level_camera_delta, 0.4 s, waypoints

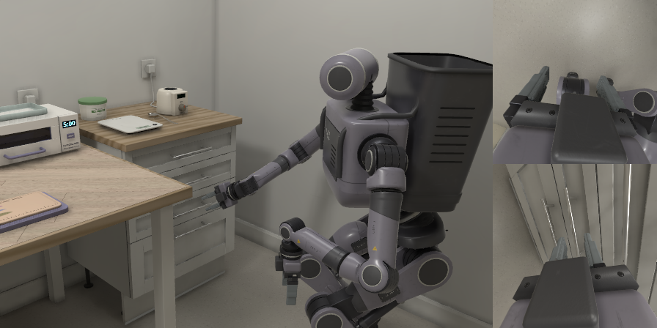R -136 810 1865, -77 51 37, -39 -85 36, 35. L 151 869 1339, 0 100 0, -4 0 100, 94. Camera 1324, 1 33 95, 100 -2 0

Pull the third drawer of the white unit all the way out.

R429551533499499501500 L500500500
